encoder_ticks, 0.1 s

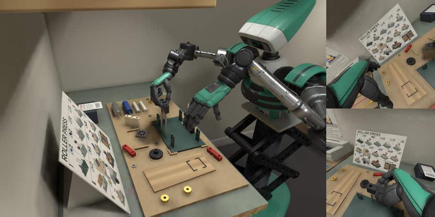R joints 108 46 -84 105 74 -56 76, 593 -28 981, 0 53 -85, 100 0 0, 12, tips 15 31 124, 24 59 125, 6 59 125, -11 43 56, -22 42 51. L joints 93 55 -49 108 66 -97 42, 558 237 1041, 0 0 -100, -100 0 0, 96, tips 15 12 123, 21 -106 124, 4 -106 125, -12 -107 122, -28 -104 102. Torso joints 160. Base. Camera 898 767 1415, -31 -82 -47, -94 35 1
3278,2569,1095,3245,2886,1416,2914,12,15,31,124,24,59,125,6,59,125,-11,43,56,-22,42,51,3112,2678,1495,3277,2804,942,2523,96,15,12,123,21,-106,124,4,-106,125,-12,-107,122,-28,-104,102,160,0,0,2048

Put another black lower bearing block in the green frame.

3272,2570,1092,3247,2878,1421,2917,0,18,55,115,21,47,121,5,47,120,-10,42,56,-21,41,51,3112,2678,1495,3277,2804,942,2523,96,15,12,123,21,-106,124,4,-106,125,-12,-107,122,-28,-104,102,160,0,0,2048
